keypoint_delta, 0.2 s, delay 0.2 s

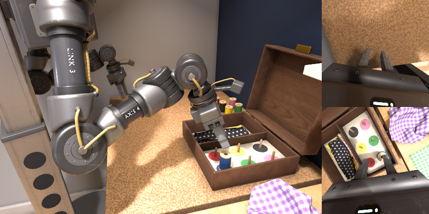R 147 339 484, 41 91 -4, -9 0 -100, 43. L -199 389 961, 24 97 -3, -15 0 -99, 31. Camera 461, -3 44 90, 100 6 0

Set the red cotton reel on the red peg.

R501492583486502515505503515 L500500500500500500500500500
